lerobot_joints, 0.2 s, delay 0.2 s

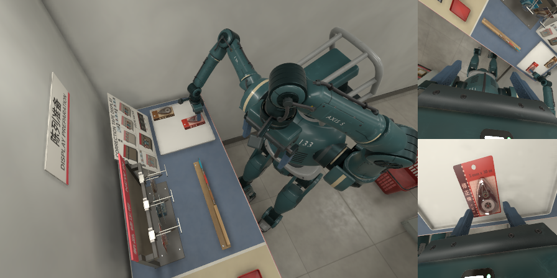R joints 44 118 -95 113 94 -39 10, 146 -561 52, -1 -1 -100, -31 -95 1, 67. L joints 158 2 -119 54 158 -115 49, 351 28 623, 0 0 -100, 0 -100 0, 110. Torso joints 445. Base. Camera 639 166 1106, -34 -43 -84, -77 64 -1
{"right_j1.pos": 43.6, "right_j2.pos": 117.8, "right_j3.pos": -95.0, "right_j4.pos": 112.5, "right_j5.pos": 93.5, "right_j6.pos": -39.5, "right_j7.pos": 10.2, "right_grip.pos": 61, "left_j1.pos": 158.3, "left_j2.pos": 2.1, "left_j3.pos": -118.8, "left_j4.pos": 53.8, "left_j5.pos": 157.9, "left_j6.pos": -115.3, "left_j7.pos": 49.3, "left_grip.pos": 100, "t1.pos": 445.4, "forward.pos": 0.0, "left.pos": 0.0, "turn_left.pos": 0.0}

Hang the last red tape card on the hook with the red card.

{"right_j1.pos": 42.4, "right_j2.pos": 113.0, "right_j3.pos": -98.4, "right_j4.pos": 109.3, "right_j5.pos": 91.2, "right_j6.pos": -34.9, "right_j7.pos": 12.4, "right_grip.pos": 57, "left_j1.pos": 158.3, "left_j2.pos": 2.2, "left_j3.pos": -118.8, "left_j4.pos": 53.9, "left_j5.pos": 157.9, "left_j6.pos": -115.3, "left_j7.pos": 49.3, "left_grip.pos": 100, "t1.pos": 445.5, "forward.pos": -0.1, "left.pos": 0.0, "turn_left.pos": 0.0}
